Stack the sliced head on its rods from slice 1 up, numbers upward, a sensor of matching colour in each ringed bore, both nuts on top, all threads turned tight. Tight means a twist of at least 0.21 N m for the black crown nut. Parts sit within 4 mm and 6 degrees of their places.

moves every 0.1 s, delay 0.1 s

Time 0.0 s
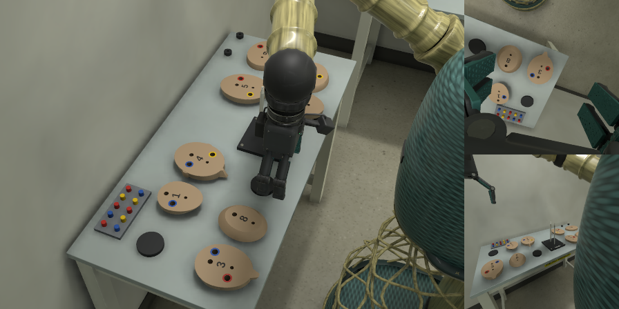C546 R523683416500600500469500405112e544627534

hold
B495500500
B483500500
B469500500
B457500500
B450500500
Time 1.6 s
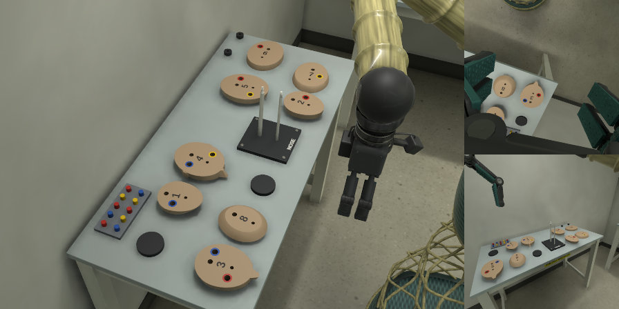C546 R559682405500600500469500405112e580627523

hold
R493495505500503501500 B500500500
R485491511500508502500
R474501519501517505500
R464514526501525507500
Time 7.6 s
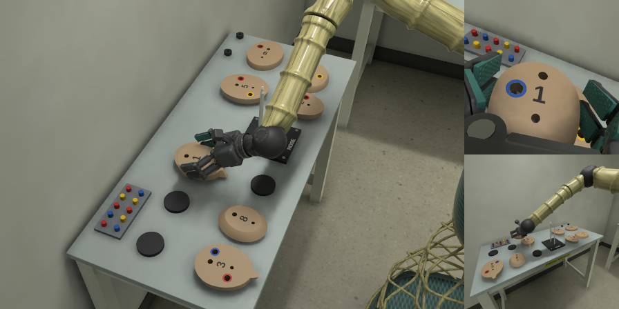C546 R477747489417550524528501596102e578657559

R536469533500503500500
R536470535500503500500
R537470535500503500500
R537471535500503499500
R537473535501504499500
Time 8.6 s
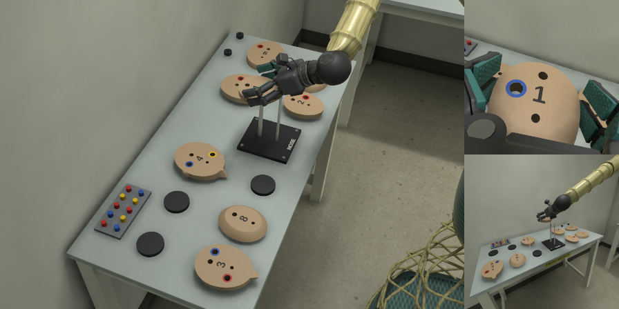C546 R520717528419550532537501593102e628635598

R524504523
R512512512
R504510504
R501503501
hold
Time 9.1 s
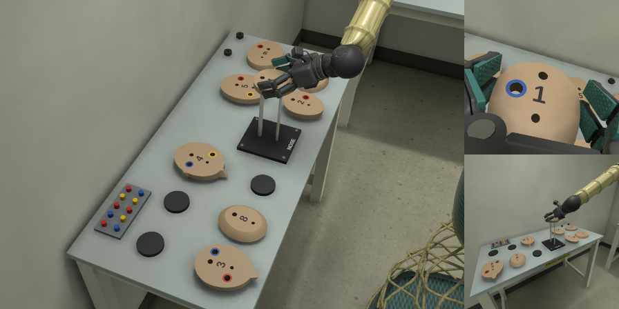C546 R526721535420550533539501592102e635638604

hold
hold
R501501499501500499500
R502502499501500498500
R501502498501500498500
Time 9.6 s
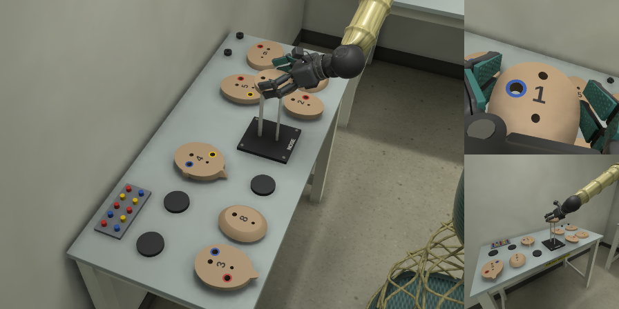C546 R527721535421551534539500592102e634638604

R500503499
R501504499
R501505499
R500505500
R500505500
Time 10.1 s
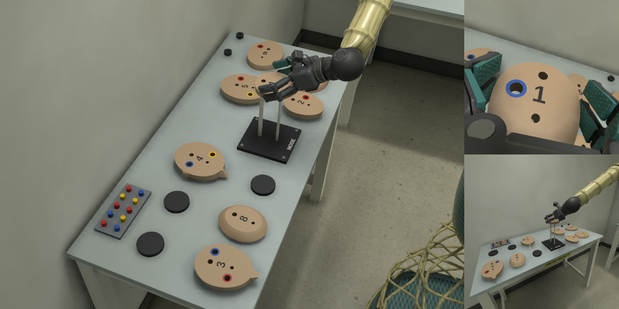C546 R527724535421551534539499592102e633639603

R500505499
R500504499
R501502500
hold
R500500499
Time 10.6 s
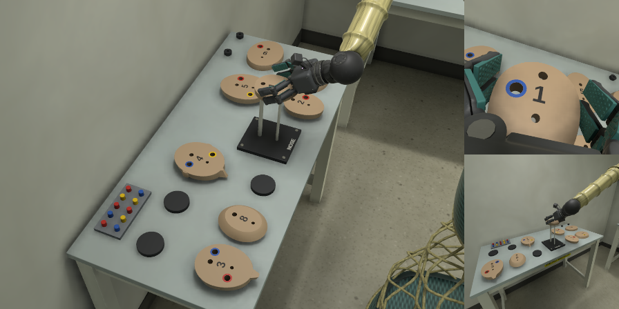C546 R527726535421551534539499592102e632640603

hold
R500500499
R501506500
R501513500500500501500
R500520499
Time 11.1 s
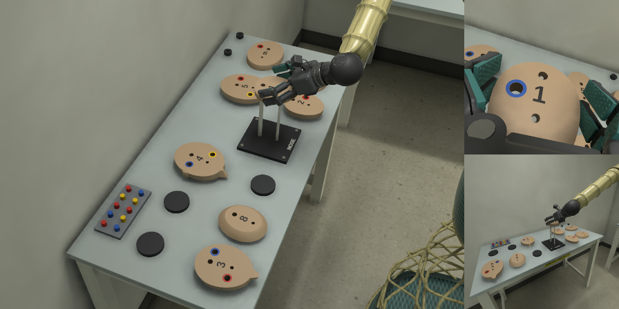C546 R527728535421551534539499592102e630642604

R501526499500500500500
R501532499e484517498
R501539499e482522499
R501542500e481525498
R501542500e482526498
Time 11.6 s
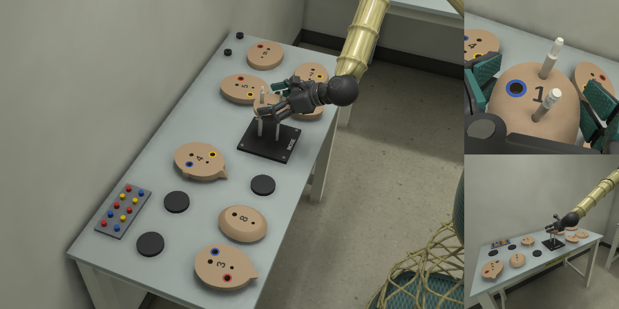C546 R527746535421550534539499592102e623650603

R501542499e482527498
R501540499e483527498
R501532499e487522498
R501524499e491516498
R501517499e494512499
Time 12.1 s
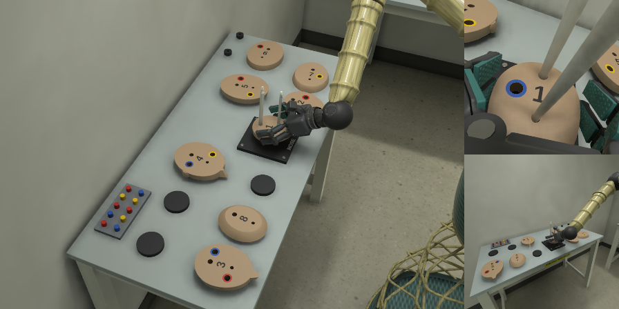C546 R527766535421550534539499592102e614664602

R501512499e495508498
R501505500
R501501500
hold
hold
R500500499500500500510
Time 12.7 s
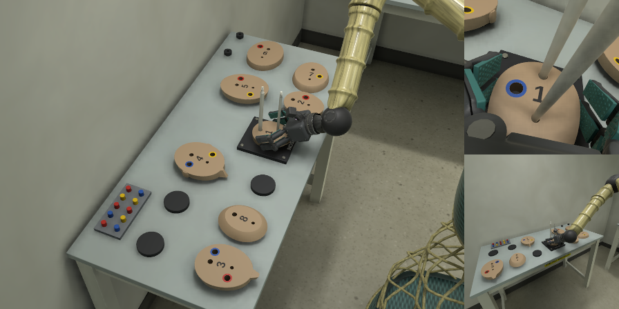C546 R527771535420550534539500592102e612668602

hold
hold
hold
R504497499
R509493496
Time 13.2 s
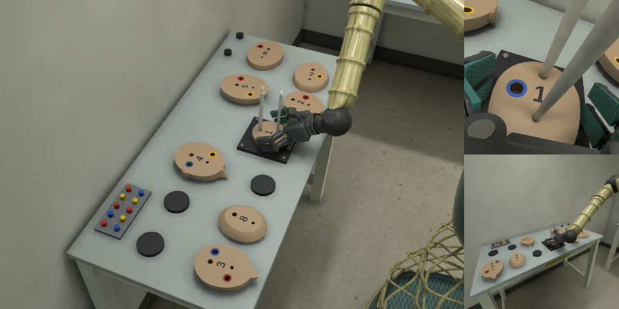C546 R528771535420550534539500592112e612668602

R516490493
R523488489
R528487487
R529488487
R524489489
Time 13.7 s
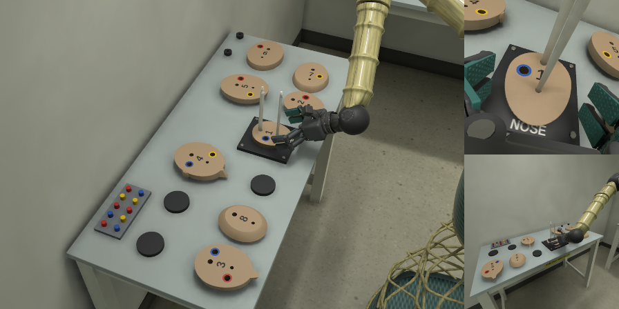C546 R539765530420550534539500592112e614666603

R515489493
R508491496
hold
hold
hold
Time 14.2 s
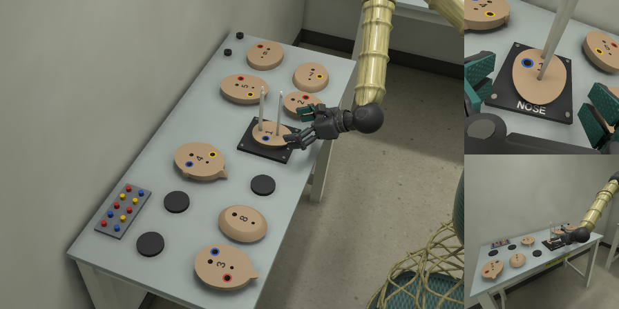C546 R545761527420550534539500592112e616664603

hold
R502489495500500500460
R502478490500500500460
R491470480500500500460e490477484
R477468471500499500460
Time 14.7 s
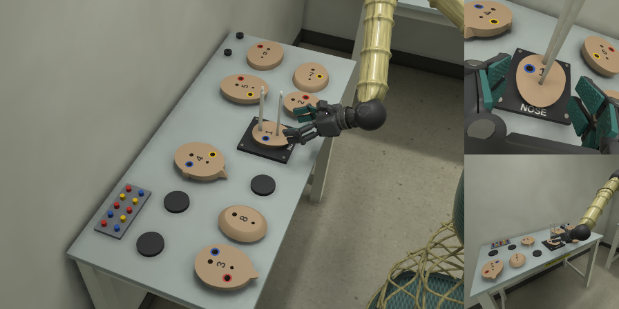C546 R545755524420550534539500592072e616661602

R462475465500497499460
R453484466500494499465
R448492468500491500500
R446497469500490500500
R445501471500490500500
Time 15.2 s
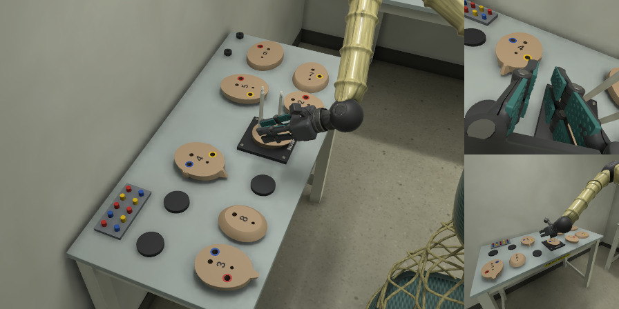C546 R522745506418551526530499595020e603652589

R444503472499489500500
R444506474499489499500
R444508476500489499500
R443509476500488500500e479510478
R443511477499489500500e479512478
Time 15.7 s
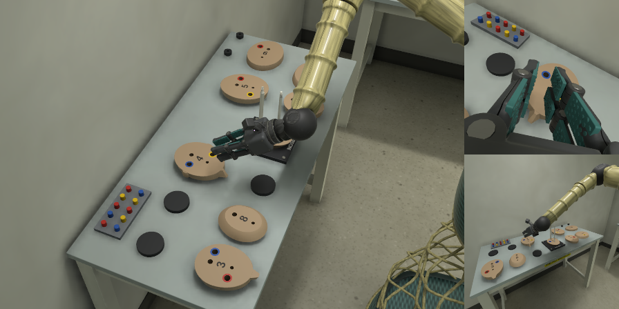C546 R487748490415552508509499600020e588656573

R443512479499489500500
R443514481500489500500
R443516483500490500500
R443517485499491500500
R446519489500494500500
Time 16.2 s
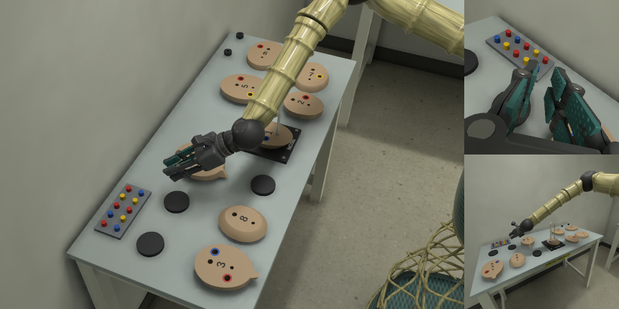C546 R455756479416553492491500600020e576665558

R450520494500496500500
R462517499
R476513503
R489507504
hold
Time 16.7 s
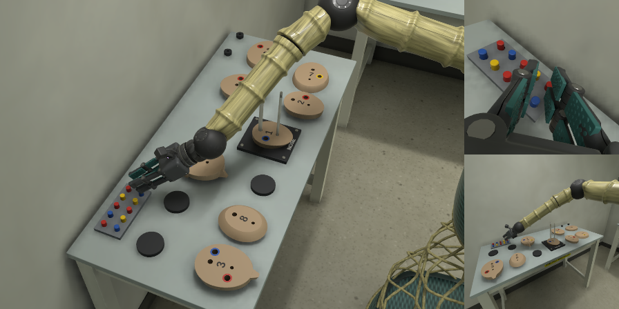C546 R437763478416554489488500599020e569674548

R500500501
hold
R500501501
R500506500
R500512500e498507498
R500515500
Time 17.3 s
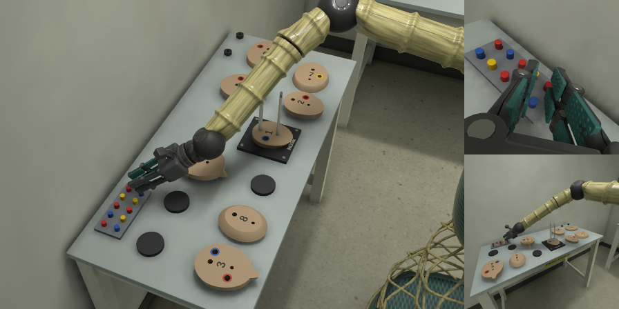C546 R437765478416553489488500599020e568676547

R500513500
R500508500
hold
hold
hold
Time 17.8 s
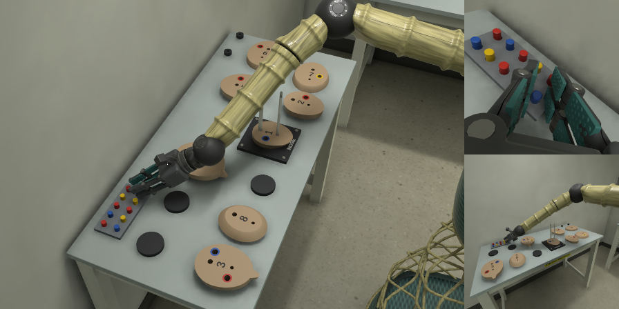C546 R437770478416553489488500599020e568679547

R501500500500500500480
hold
hold
hold
R500499500
R500494500
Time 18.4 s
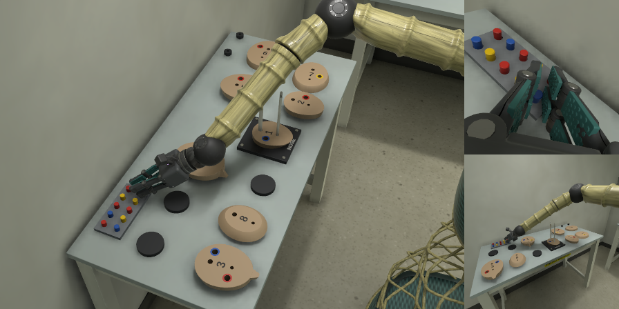C546 R437770478416553489488500599013e568679547

R500487500
R501477501500502500500
R504467502500505500500
R515460508500510500500
R527458514500516500500
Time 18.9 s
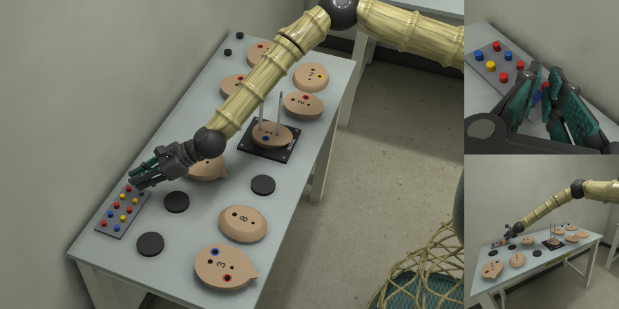C546 R438758479416553494493501600013e571668549

R538466520500520500500e514462508
R546477524501522499500
R551487526501523499500
R553494528500525499500
R553500529501525500500
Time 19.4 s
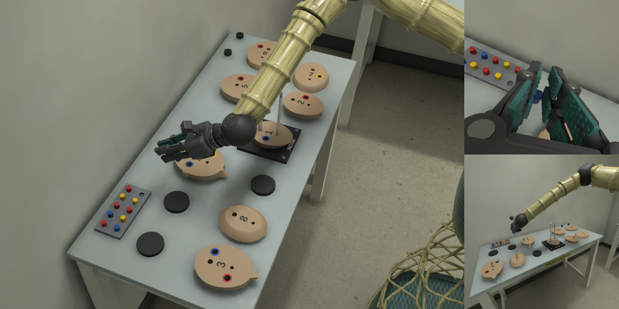C546 R460744490418553522526500596013e577654554

R553504529501526499500
R553507529501526499500
R553509528501526499500
R553512528501526500500e500503502
R552514529501525500500e501504504
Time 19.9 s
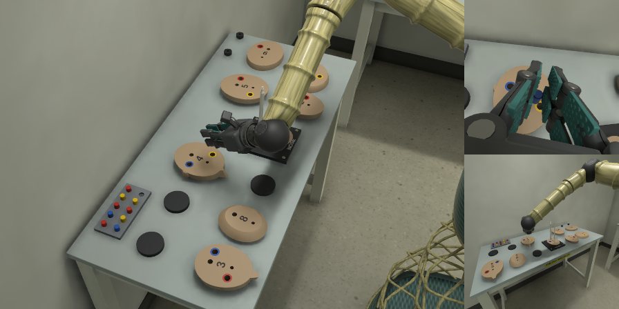C546 R492747507440553559570500571013e581651558

R552515529500524499500
R551516529500523499500
R547518528501521499500
R541519525501518499500
R529517520501512500500
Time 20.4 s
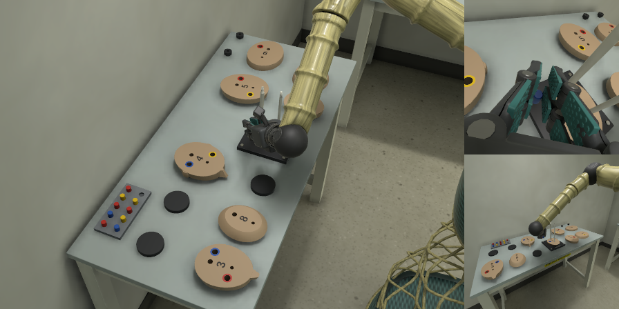C546 R519755523468553578593500538013e583656565

R517514515500507500500
R508508508
R503503502
hold
hold
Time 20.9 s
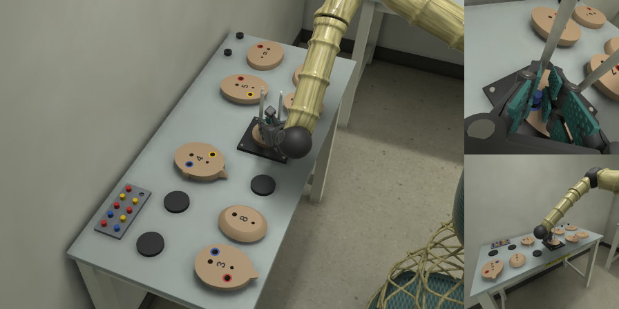C546 R526760528475553581596500530013e583659568

hold
R499502500
R499504500
R500504499
R500504499
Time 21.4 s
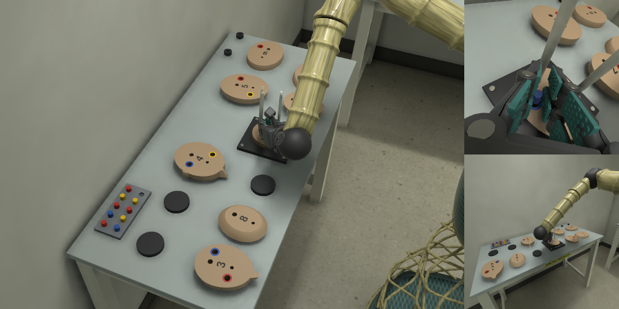C546 R526762528475553581596500530013e583660568

R500505500
R500505500
R500505500
R500505500
hold
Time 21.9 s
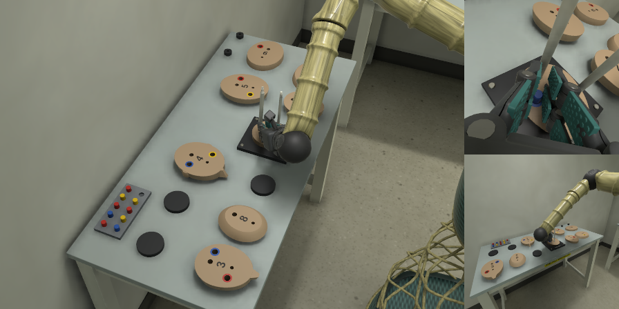C546 R526764528475553581596500529013e582661567

hold
hold
R500501500500500500510
R500501500500500500507
hold
R500501500
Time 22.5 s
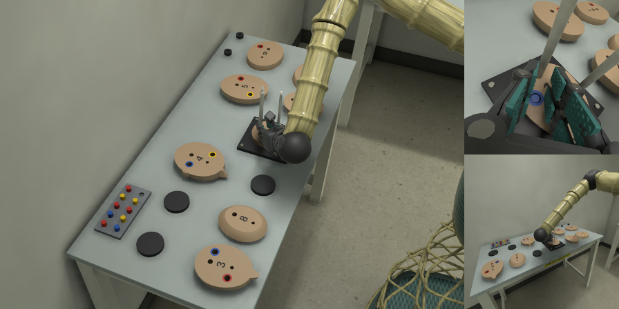C546 R526764528475553581596500529020e582661567

R501498498
R502492495
R502486490
R503484485e497486488
R501481483500499500500e497472479
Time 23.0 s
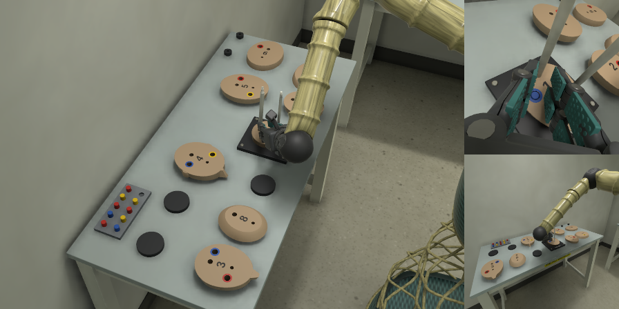C546 R527760524475553581596500530020e582658565

R498475484500497499500e501468481
R498474487500497499500
R499480492500497500500
R499489496
R499495498
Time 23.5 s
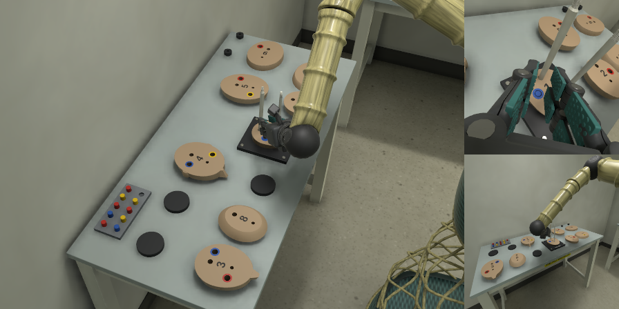C546 R526749518471553580594499534020e583647560

hold
hold
hold
R500489498499498500540
R500477497499496499540
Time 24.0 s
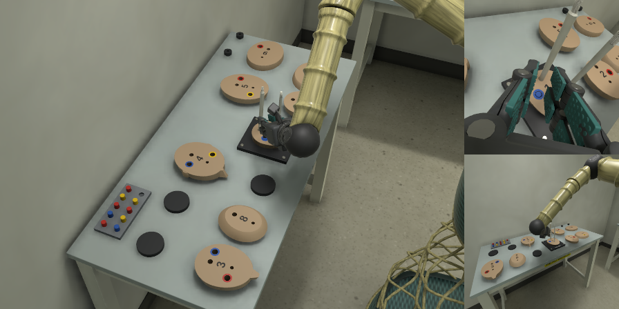C546 R526747518470554579593499535022e584645560

R503465502499494499540
R505456508499492499540
R509454520499490499540
R515458532499489499538
R520468542499489499500
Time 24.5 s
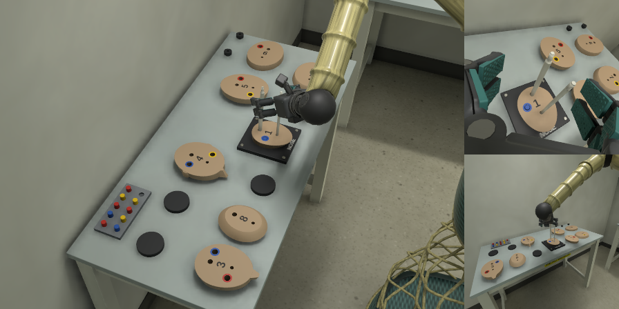C546 R530725526459556572586498551112e603629574

R522479547499488499500
R524492548499488499500
R526502547499489499500
R527513545499489499500
R528523542498489499500
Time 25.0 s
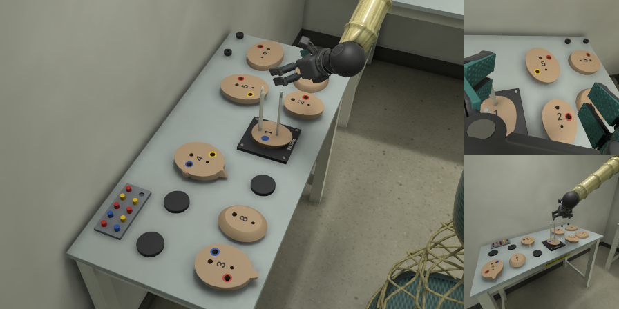C546 R542721549446558561574498567112e632629597

R528533536498489499500
R526541528499489499500
R524548520499489499500
R522551513499489499500
R520550507499491500500
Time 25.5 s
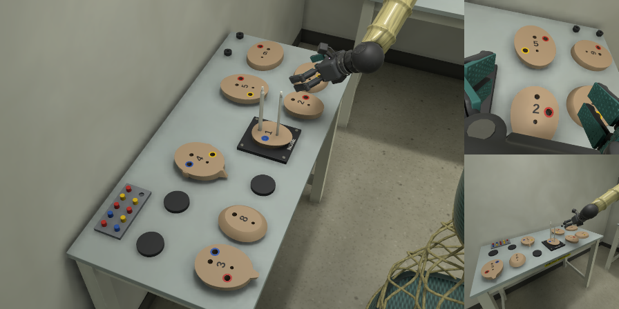C546 R557746566435561544556499583112e664653620

R517548502499492500500
R512538498499494499500
R508525497
R504512498
R501504499
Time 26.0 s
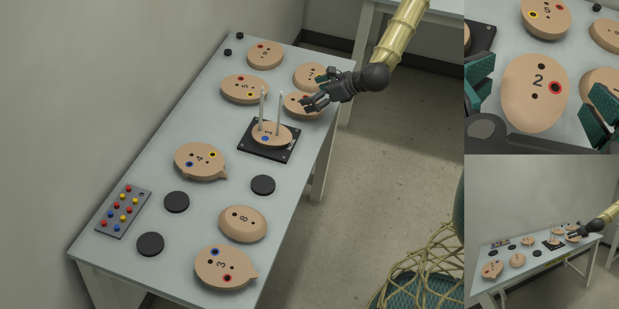C546 R563763567431562538549500587112e667664624

hold
hold
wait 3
R499499499
hold
hold
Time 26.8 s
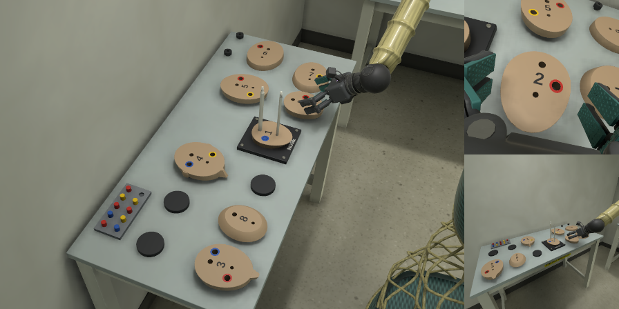C546 R563763566431562538549500587112e666664624

hold
R498505501
R496511502
R496513502
R496513501
R497513501
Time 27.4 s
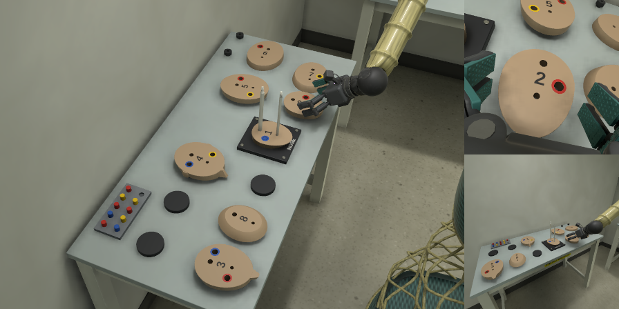C546 R562767567432562538549500587112e663666624

R497511501
R499507500
hold
hold
hold
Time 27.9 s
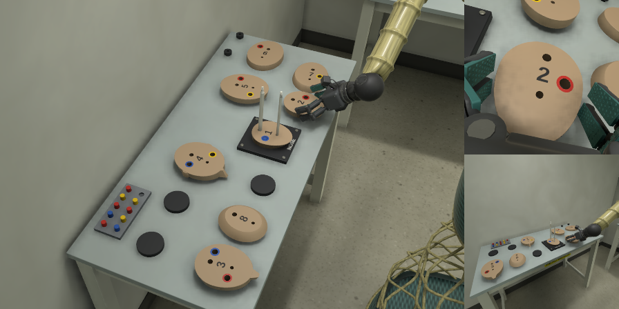C546 R561772568431562538549500587112e660668624

R499500500500499500460
R499500500500499500460
R500499500500500500460
R500499499500500500490
R500499499500500500490
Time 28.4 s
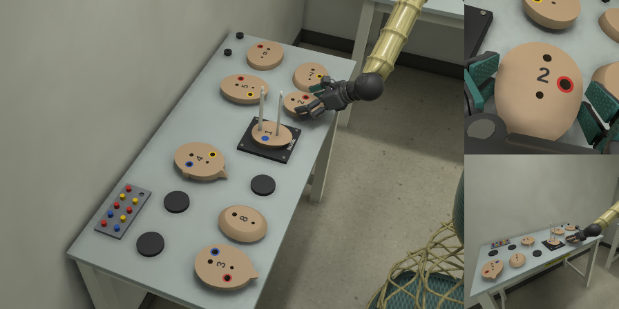C546 R560772568431562538548500588106e661668624

R500494500500500500490
R500488500
R500480499
R500471498
R498460497
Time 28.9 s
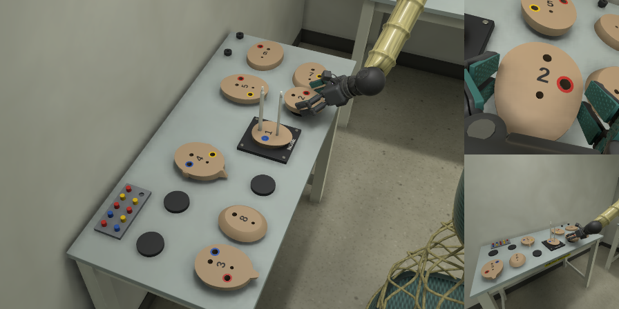C546 R560764568431562537548500588106e665664624

R495451494
R491447488
R488446483501498500500
R483448479501497500500
R481452476500497500500
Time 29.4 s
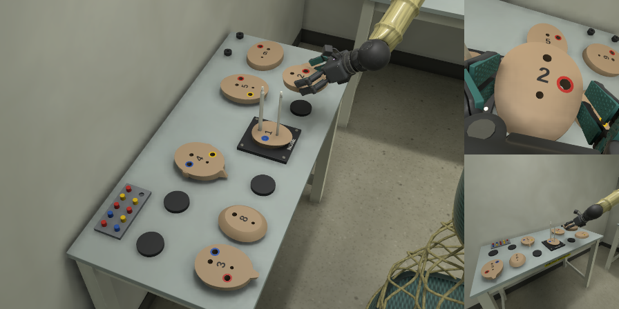C546 R555736561430562536546500589106e668648619

R477456471500497501500
R475459467500497501500
R472464464500497500500
R470472462500497500500
R470488462500497501500
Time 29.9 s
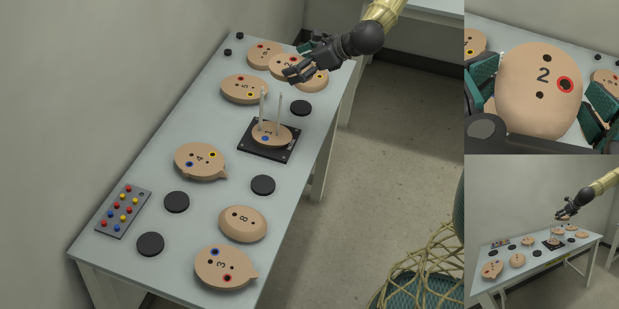C546 R541716543429562532541500591106e653629606

R474503465
R483513478
R493516491
R500510498500499500500
R501503500
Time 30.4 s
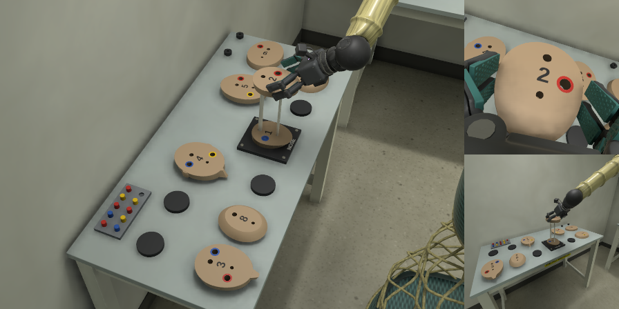C546 R533721532428562531539500592106e638628599

hold
hold
hold
R501501500
R501503499
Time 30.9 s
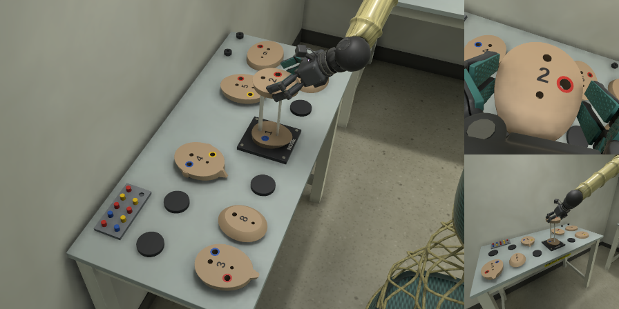C546 R533721532428562531539500592106e637628599

R500504499500499501500
R500504499
R500504500
R500504500
R500504499
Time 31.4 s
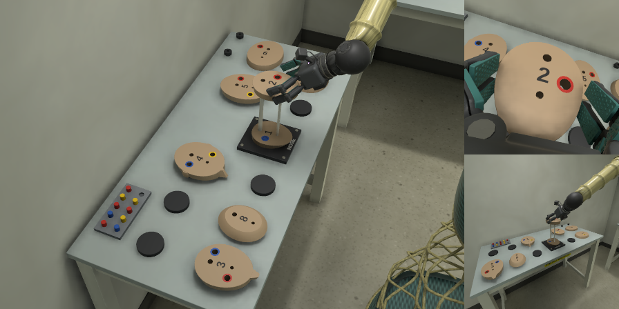C546 R533724532427562530538500592106e636630600

R501505499
R501505500
R500504500
hold
hold
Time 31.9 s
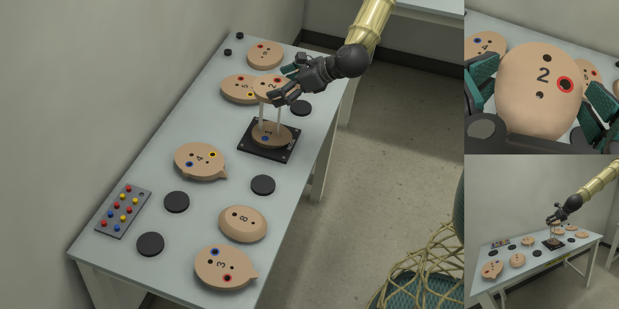C546 R533726532427562530538500592106e635631600

R501500499
hold
hold
hold
R500506500
R500514500
